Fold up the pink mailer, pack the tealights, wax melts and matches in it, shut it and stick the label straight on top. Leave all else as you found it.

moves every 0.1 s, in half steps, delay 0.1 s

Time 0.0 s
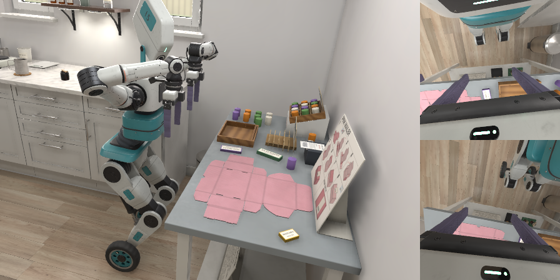C525 R471631548500600500519500598128e404575516 L488626620500600500518500598128e505571692

hold
R500496500 L500496500
R500482500e500482500 L500482500e500482500
R500466500e500466500 L500466500e500464500
R500454500e500456500 L500454500e500456500
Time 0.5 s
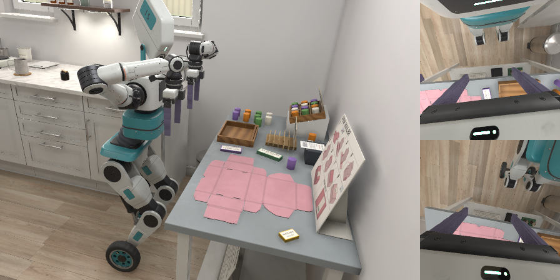C525 R471626548500600500519500598128e404571516 L488622619500600500518500598128e504566692

R500448500e500454502 L500448500e498456500
R500454500e500456502 L500454500e498458500
R500460500e500460500 L500460500e500460500
R500460500e500460500 L500460500e500460500
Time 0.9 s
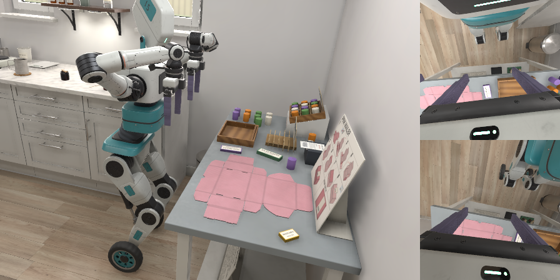C525 R471616548500600500519500598128e404562516 L488612620500600500518500598128e504557692

R500460500e500460500 L500462500e500460500
R500464500e500462500 L500464500e502462500
R500474500e501466496 L500474500e504466501
L500488500e504480501
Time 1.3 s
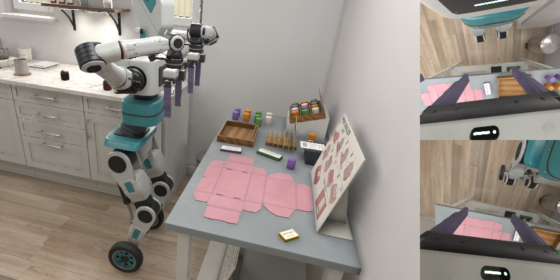C525 R471609548500600500519500598128e404555516 L488605619500600500518500598128e504550692

hold
hold
R500498500
hold
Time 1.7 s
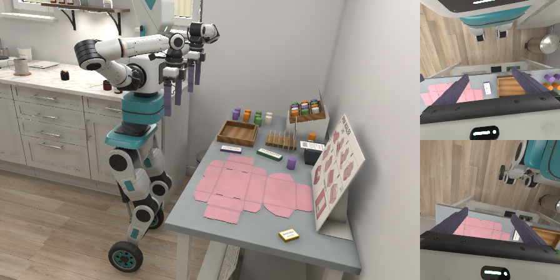C525 R471608548500600500519500598128e404553516 L488604619499600500518500598128e505548692

hold
L500500500 B500500496
B500500490
B500500482
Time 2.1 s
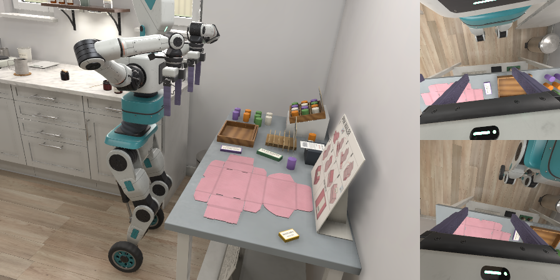C525 R470608548500600500520500598128e403553516 L488604619500600500520500598128e505548691

B500500475
B500500468
R498500500 B500500461
B500500455
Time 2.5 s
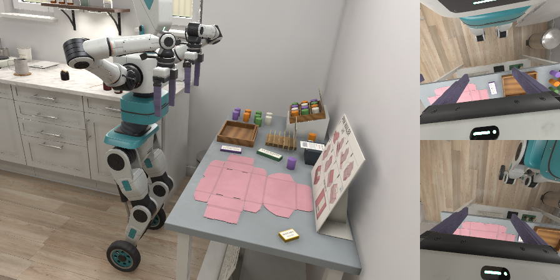C525 R462608544500600500528500596128e395553517 L486604613500600500527500596128e508548685

L499500498 B500500449
B500500443
B500500438
R498500500 B500500433
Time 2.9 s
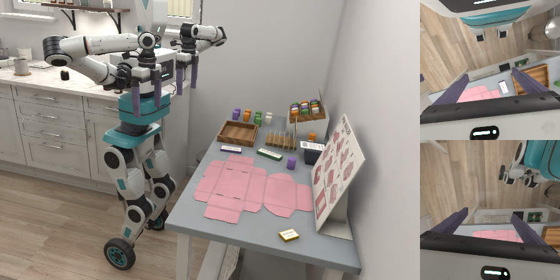C525 R445608538500600500543500590128e375553522 L480604602500600500543500590128e513548670

B500500429
B500500426
B500500423
B500500421
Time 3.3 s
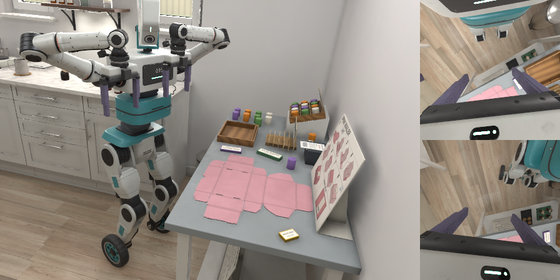C525 R420608534500600500562500578128e349553533 L469604589500600500562500579128e517548649

B500500419
B500500418
B500500417
B500500418
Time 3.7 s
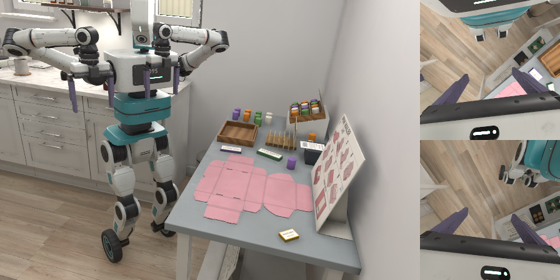C525 R389608537500600500582500558128e318554560 L451604576500600501581500558128e513548617

B500500419
B500500420
B500500422
B500500426
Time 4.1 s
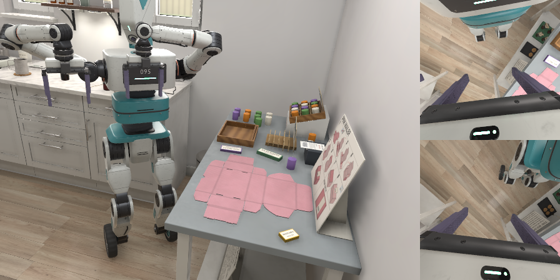C525 R364608547500600500593500536128e301554586 L434604570500600501593500537128e504548595

B500500429
B500500433
B500500438
B500500443
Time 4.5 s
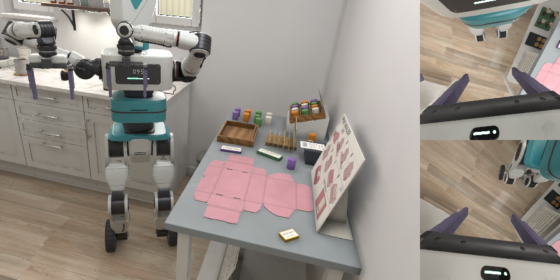C525 R347608559500600500598500518128e293554606 L420604568500600501598500519128e494548581

B500500448
B500500454
B500500461
R500500498 B500500468
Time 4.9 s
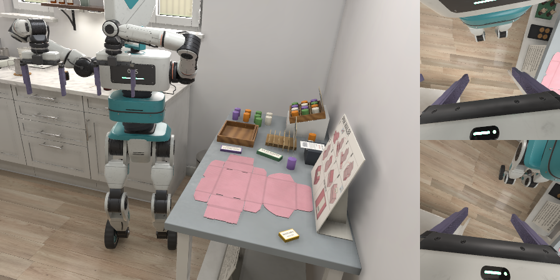C525 R335608570500600500600500503128e288553626 L408604569500600500600500503128e483548569

B500500475
B500500482
L502500500 B500500489
R502500499 B501500496
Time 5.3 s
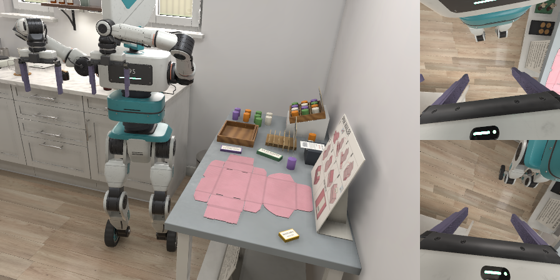C525 R330608576500600500600500496128e287553636 L403604569500600500600500496128e477548564

B506500499
L500500498 B515500500
R499500498 B525500500
B534500501
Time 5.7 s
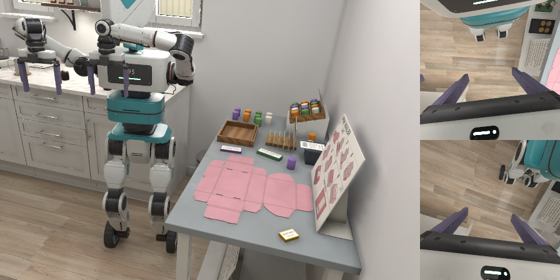C525 R330608572500600500600500496128e288553634 L402604566500600500600500496128e477548561

B543500501
B550500500
B556500500
B561500500
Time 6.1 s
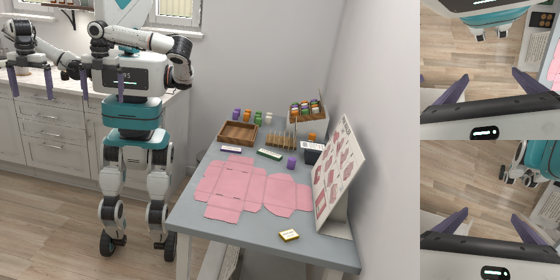C525 R329608552500600500600500496128e287553616 L402604545500600500600500496128e476548543

B564500501
B566500501
B567500501
B566500500
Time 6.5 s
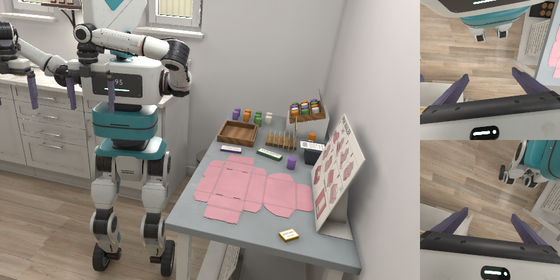C525 R328608523500600500600500496128e286553588 L401604516500600500600500496128e475548515

B564500500
B560500500
B554500501
B547500501
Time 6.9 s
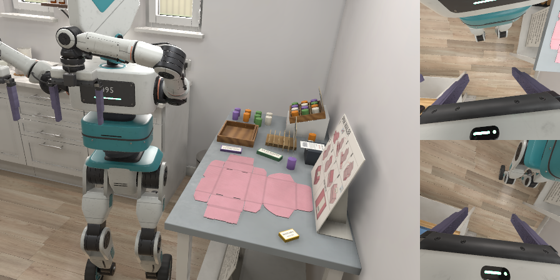C525 R327608495500600500600500496128e285553559 L400604488500600501600500497128e474548486

B540500500
B532500500
B522500500
B512500500
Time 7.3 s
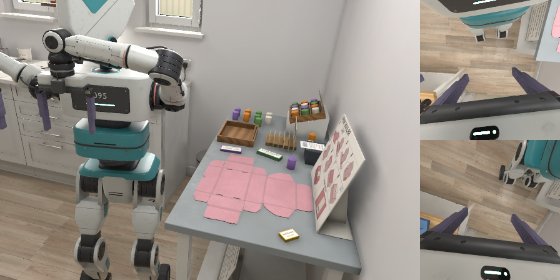C525 R326608478500600500600500496128e284553541 L399604472500600501600500497128e473548468

B504500501
B500500506
B500500513
B500500521
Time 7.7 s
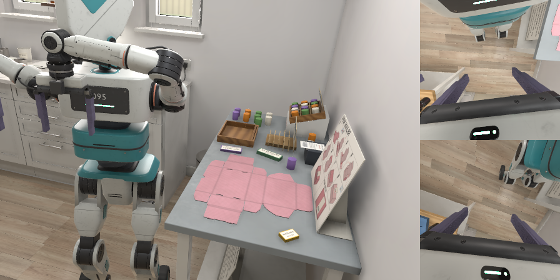C525 R327608475500600500600500498128e284553535 L401604470500600500600500499128e475548466

B500500528
B501500535
R502500500 L502500500 B501500542
B500500548
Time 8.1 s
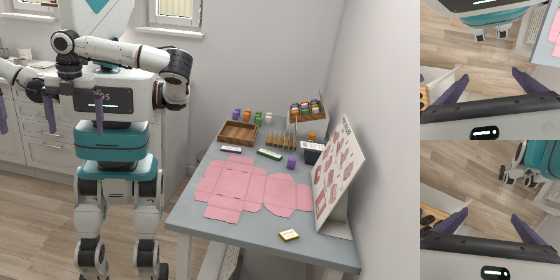C525 R334608468500600500600500507128e285553526 L407604469500600500600500507128e480548471

R502500499 B500500554
B500500560
B500500565
B500500569
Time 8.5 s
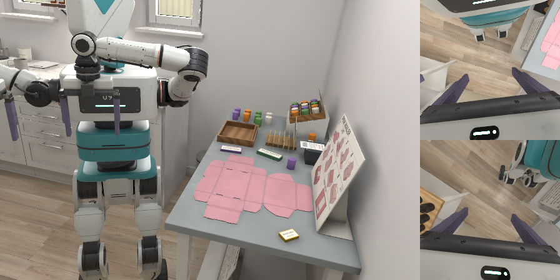C525 R349608455500600500597500524128e290552505 L421604470500600500597500524128e492548483

B500500573
B500500576
B500500579
L502500500 B500500581
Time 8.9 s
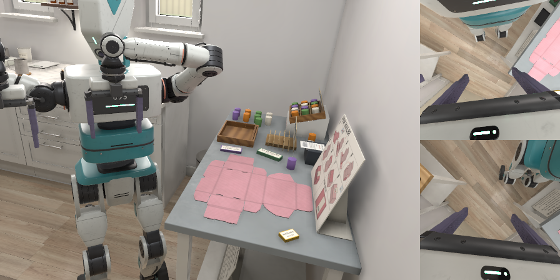C525 R371608443500600500589500545128e302552479 L438604473500600500589500546128e504548502

B500500582
B500500582
B500500582
B500500581
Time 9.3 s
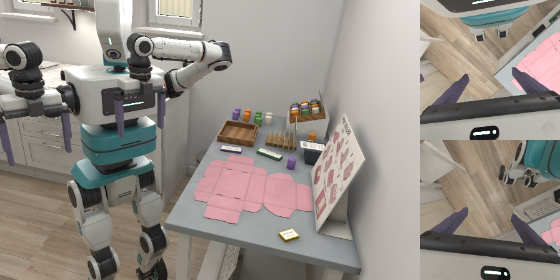C525 R398608436500600500575500566128e322552454 L455604482500600500575500567128e512548526

B500500579
B500500576
B500500573
B500500570
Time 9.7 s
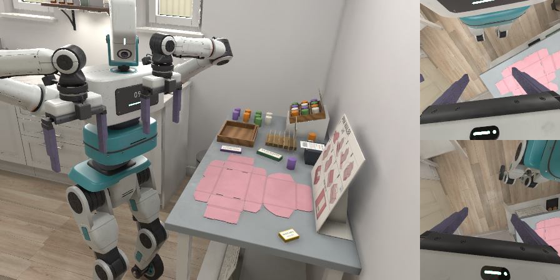C525 R424608436500600500557500582128e347552434 L469604494499600500556500583128e513548551

B500500566
B500500561
B500500555
B500500549
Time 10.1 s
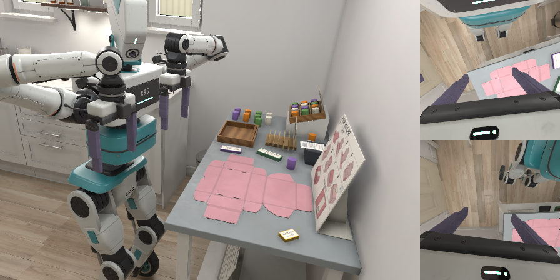C525 R448608441500600500538500593128e376552422 L479604507499600500537500593128e509548575

B500500543
L499500498 B500500536
B500500529
R499500498 B500500522
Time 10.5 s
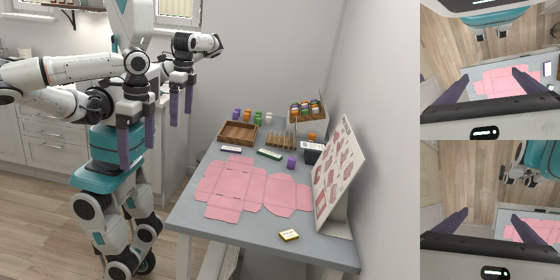C525 R459608445500600500528500596128e388552419 L482604514499600500527500596128e506548584

B500500515
R498500500
hold
hold
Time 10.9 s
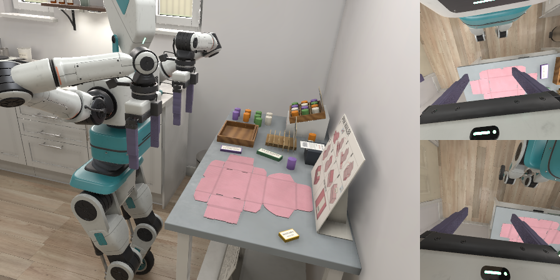C525 R462608447500600500524500597128e394553418 L483604517500600500524500597128e503548588

hold
hold
R500500500500500500460 L536522503500500498468
R500500500500500500460 L575544507499500498500
R502500500500500500460 L588554510499500498500
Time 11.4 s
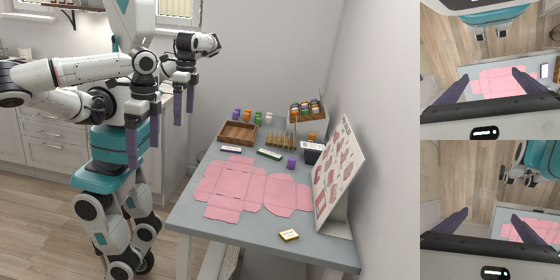C525 R461608446500600500524500597128e393553418 L488607517501600500524500597128e506552590

L588552510
L585552507499500496500
R498500500500500500460 L587552508e516530519
R500500500500500500460 L586552510499500496500
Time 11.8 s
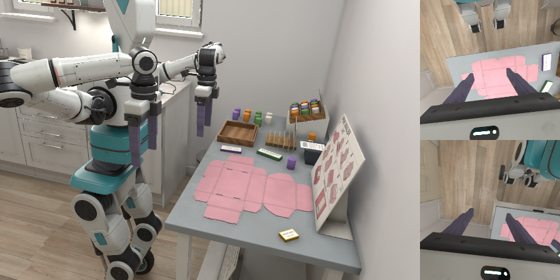C525 R462608447500600500524500597088e394553418 L506618519502600499524500597096e510559594

R500500500500500500460 L586550510499500496500
R500500500500500500460 L587550508499500496500
R500500500500500500472 L587552508499500496500
L587552508499500496500
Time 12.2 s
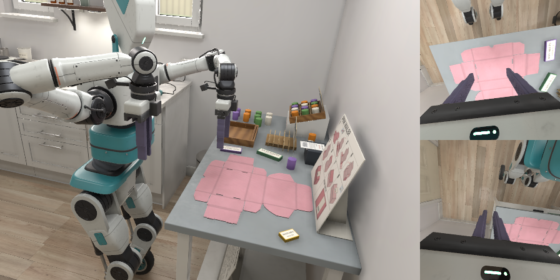C525 R462608447500600500524500597000e393553417 L527630521504600499524500597096e514568596

L587550508500500494500
L587550508
L585552507497500495500
L585552507497500495500
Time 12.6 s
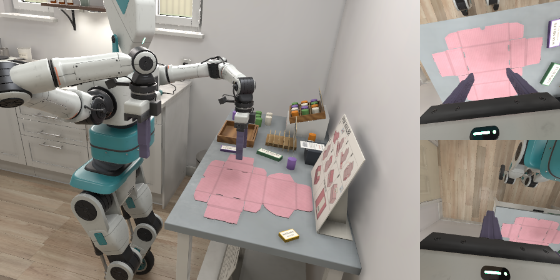C525 R462608447500600500524500597000e393553417 L544641523506600499524500597096e515574595

L587552508499500496500
L587550508499500496500
L581546506500500494500
L549528502
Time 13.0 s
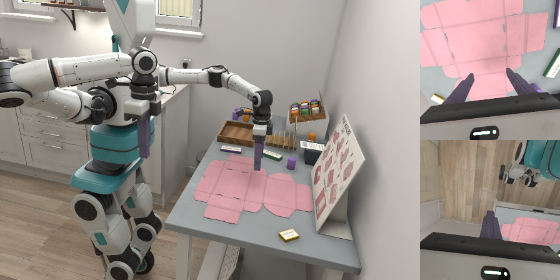C525 R462608447500600500524500597000e393553417 L563652525508600498524500597096e516582589

L516508500
L502498499499500498500
hold
hold
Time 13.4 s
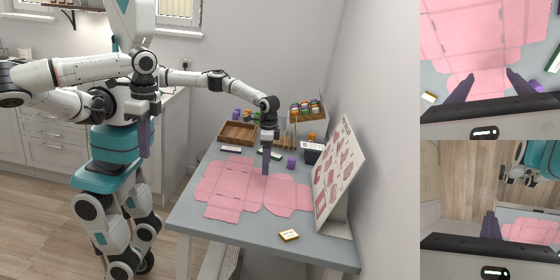C525 R462608447500600500524500597000e393553417 L569656526510599498524500597096e515585586

R502502499
R505504495503504497500
R513508491508506494500
R520512487512508493500
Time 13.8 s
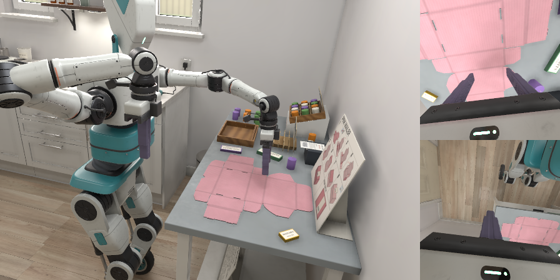C525 R463609446502600502526498597000e393556416 L569656526510599497524500597096e515585586

R527518484515512489500e494544482
R534524482518516486500e493556480
R540530481520516485500e496570476
R546538483522516485500e504580476
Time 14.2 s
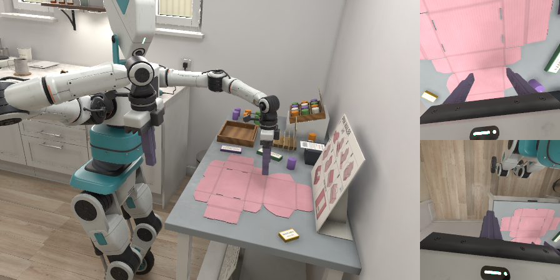C525 R468612443510599512533485593000e392564413 L569656526510599497524500597096e515585586

R552546489524516486500e514588479
R559552494526516488500
R565558504526514488500e531596485
R572562518525510490500e540604490
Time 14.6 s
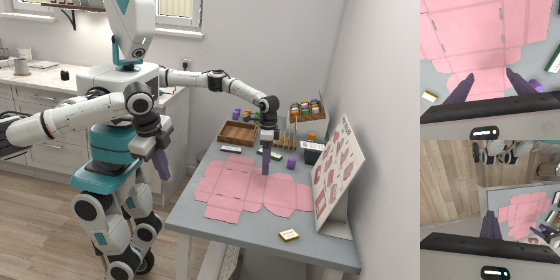C525 R479622440522593529542464584000e394582408 L569656526510599497524500597096e515585586

R578564532525508490500e552604499
R583562546523506491500e563592506
R581562562520502495500e567584513
R580556574516498494500e572572518
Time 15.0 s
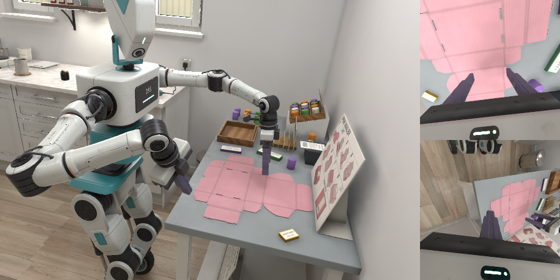C525 R496636447530584545543446572000e406605408 L569656526510599497524500597096e515585586

R576550583514496495500e572564525
R570542590512494495500e573554529
R563536592509492496500e569544530
R553530590507492496500e564534531
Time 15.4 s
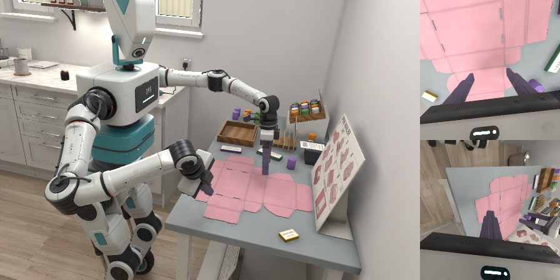C525 R515648468530577556538436567000e427622415 L569656526510599497524500597096e515585586

R543522581505492495500e556528531
R535516573503494497500e548520529
R526512560501494496500e539514524
R519508546501494496500e529508518
